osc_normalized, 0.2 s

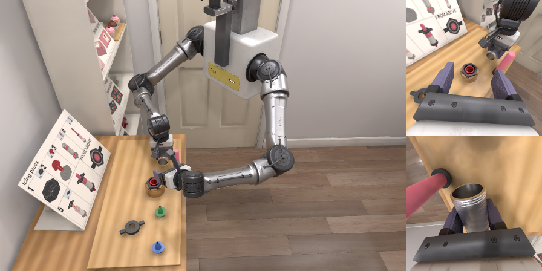R 478 40 71, -1 6 -100, 78 -63 -4, 45. L 583 220 193, 0 -92 -40, -99 5 -10, 76. Base. Camera 991 884 1031, -50 -57 -65, -76 65 1

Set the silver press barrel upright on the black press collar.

[0.038, -0.013, 0.047, 0.082, 0.048, -0.214, 0.13, -0.012, -0.035, 0.013, 0.052, 0.025, 0.036, -0.63, 0.000, 0.000, 0.000]
